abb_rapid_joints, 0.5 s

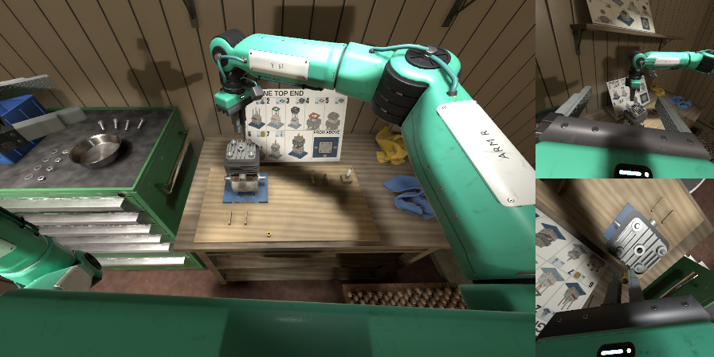R joints 101 -1 -96 65 -78 88 -169, 637 113 273, 0 0 -100, -82 58 0, 12. L joints 26 34 44 140 -89 91 -4, 416 352 481, 79 -61 -7, -61 -78 -10, 110. Torso joints 655. Base. Head 2 50. Camera 132 6 641, 64 3 -77, 4 -100 0
T_ROB_R: MoveAbsJ [100.8,-1.4,-96.1,65.1,-77.7,88.3,-169.0], vmax, fine, tool0;
T_ROB_R: g_MoveTo 12.0;
T_ROB_L: MoveAbsJ [25.7,33.6,43.8,140.4,-89.3,90.6,-4.2], vmax, fine, tool0;
T_ROB_L: g_MoveTo 110.0;
Set_torso [654.8];
Set_base [0.0,0.0,0.0];
Set_head [2.4,50.3];

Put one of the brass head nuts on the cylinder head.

T_ROB_R: MoveAbsJ [100.7,-1.8,-96.1,65.7,-77.7,88.2,-168.6], vmax, fine, tool0;
T_ROB_R: g_MoveTo 0.2;
